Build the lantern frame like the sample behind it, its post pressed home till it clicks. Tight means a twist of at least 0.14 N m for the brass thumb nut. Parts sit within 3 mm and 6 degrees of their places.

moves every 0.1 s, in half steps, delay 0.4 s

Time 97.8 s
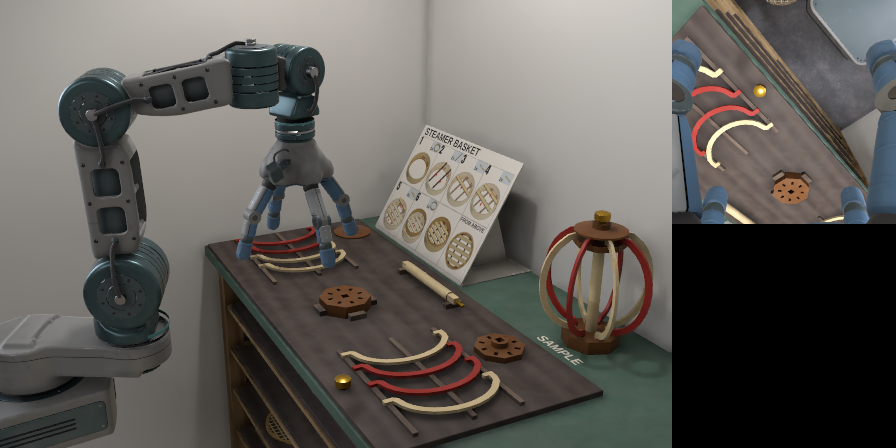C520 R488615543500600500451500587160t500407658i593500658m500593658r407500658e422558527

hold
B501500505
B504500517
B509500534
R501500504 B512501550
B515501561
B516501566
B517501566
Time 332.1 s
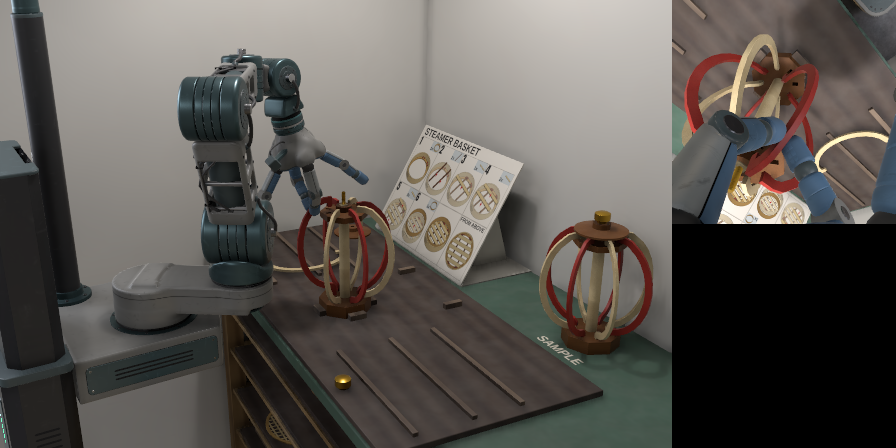C520 R491628622522597510460500592002t500489658i615500645m500510658r384500645e458565549

hold
R500502500499500504500
R500502500
R498502500500500502500
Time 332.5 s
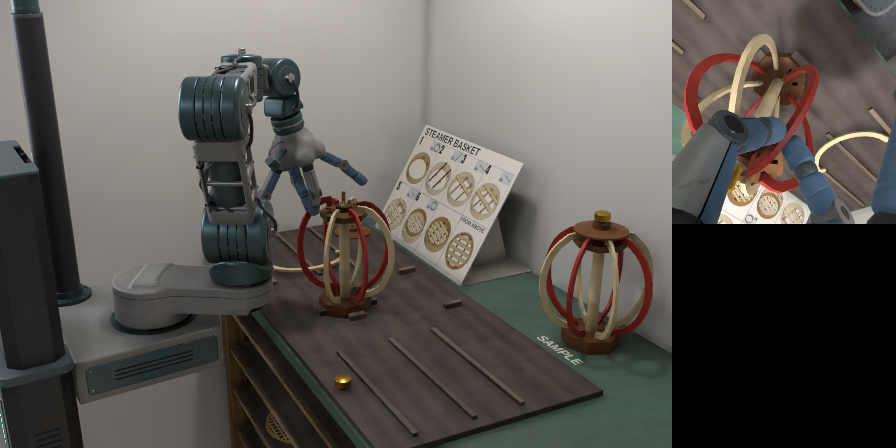C520 R490628622522597510460500592002t500489658i615500645m500510658r385500645e458565550

hold
R500500500
hold
hold
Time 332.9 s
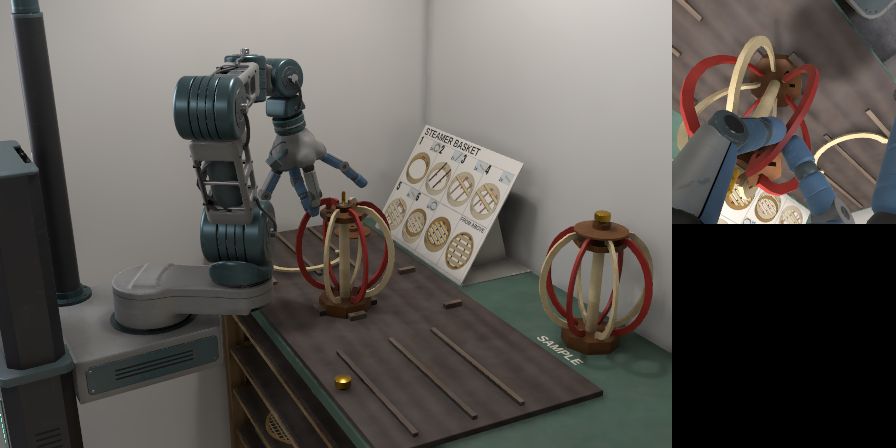C520 R490629622520598509460500592002t500489658i615500645m500510658r385500645e456564550

hold
hold
hold
R500500498
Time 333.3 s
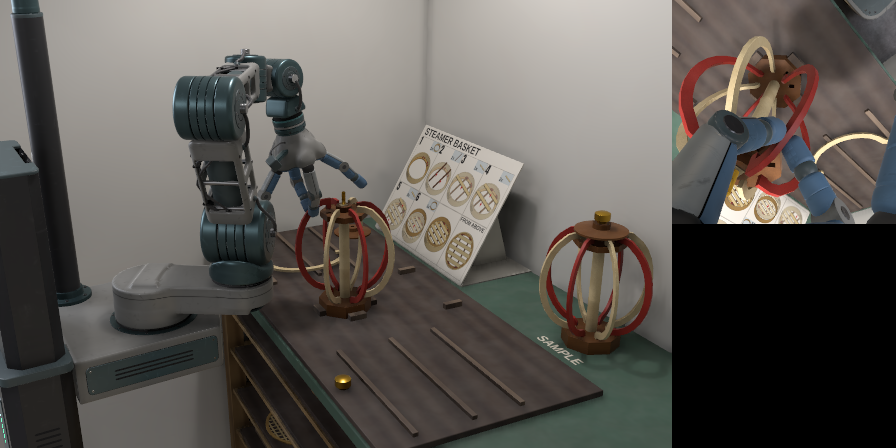C520 R490629622520598509460500592002t500489658i615500645m500510658r385500645e456565550

hold
R499500496
R499504498
R500508500
R500510500
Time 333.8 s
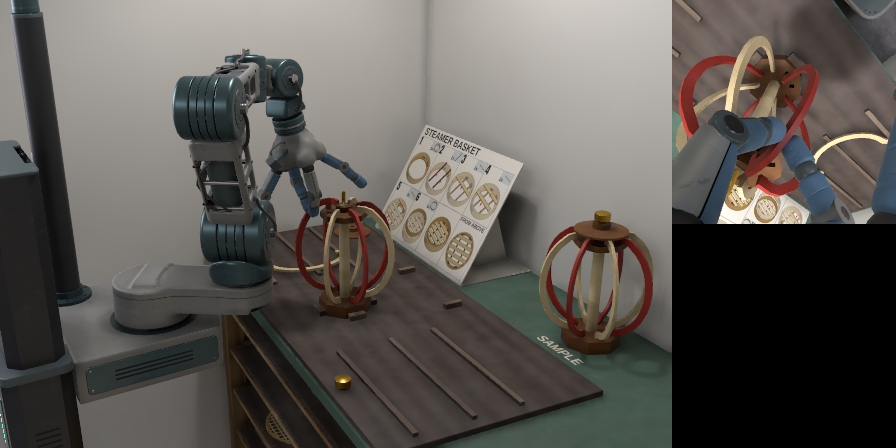C520 R490629622520598509460500592002t500489658i615500645m500510658r385500645e456565550

R500508500
R502504500
R501502504
hold
